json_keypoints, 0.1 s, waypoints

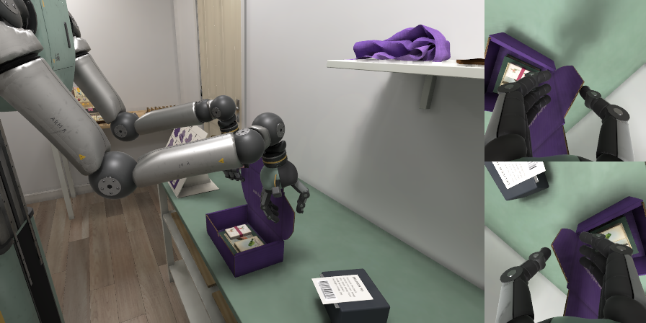R 640 -225 192, 27 3 -96, -90 37 -24, 46, tips 0 -33 145, 23 31 147, 0 31 147, -23 31 147. L 597 54 194, 26 4 -97, 74 63 23, 46, tips 0 32 145, 23 -31 147, 0 -31 147, -23 -31 147. Base. Camera 338 -844 591, 26 90 -36, 96 -28 -1
{"right": {"points": [608.1, -228.8, 308.0, 669.7, -237.4, 200.2, 610.5, -213.2, 184.6], "thumb": [0.0, -32.7, 144.9], "index": [23.0, 30.8, 146.8], "middle": [0.0, 30.8, 146.6], "ring": [-23.0, 30.9, 146.7]}, "left": {"points": [566.1, 48.5, 309.7, 621.3, 74.3, 201.2, 572.5, 33.1, 186.4], "thumb": [0.0, 32.3, 145.2], "index": [23.0, -30.8, 146.7], "middle": [0.0, -31.0, 146.6], "ring": [-23.0, -31.5, 147.0]}, "base": [0.0, 0.0, 0.000]}

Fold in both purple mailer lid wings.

{"right": {"points": [609.2, -229.0, 300.0, 670.6, -237.1, 192.1, 611.0, -213.0, 176.6], "thumb": [0.0, -32.4, 144.8], "index": [23.0, 30.6, 146.8], "middle": [0.0, 30.3, 146.8], "ring": [-23.0, 29.7, 146.6]}, "left": {"points": [567.2, 48.6, 301.4, 621.9, 73.8, 192.6, 573.0, 32.6, 178.2], "thumb": [0.0, 33.0, 144.3], "index": [23.0, -31.0, 146.2], "middle": [0.0, -30.1, 146.2], "ring": [-23.0, -31.3, 147.0]}, "base": [0.3, -0.4, 0.000]}
